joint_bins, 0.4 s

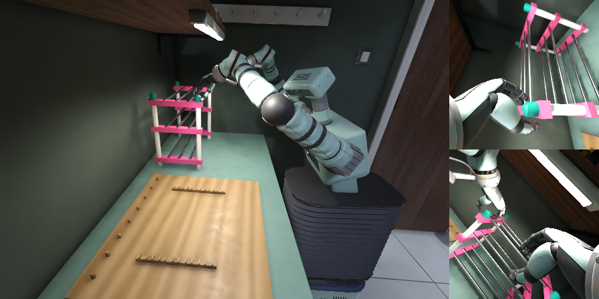R joints 150 84 -74 111 113 -94 83, 543 -170 384, 42 8 -90, 89 16 43, 40, tips 10 11 105, 17 65 106, 4 62 107. L joints 142 47 -75 76 103 -82 32, 667 4 336, 50 21 -84, -62 77 -17, 41, tips 10 -11 104, 17 -65 106, 3 -65 105. Torso joints 74. Base. Camera 526 873 512, 3 -90 -42, -100 -5 4

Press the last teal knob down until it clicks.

128 128 128 128 128 128 128 128 128 128 128 128 128 128 128 128 128 133 125 127 130 130 123 136 195 131 137 128 128 117 128 128 118 127 128 128 128 128
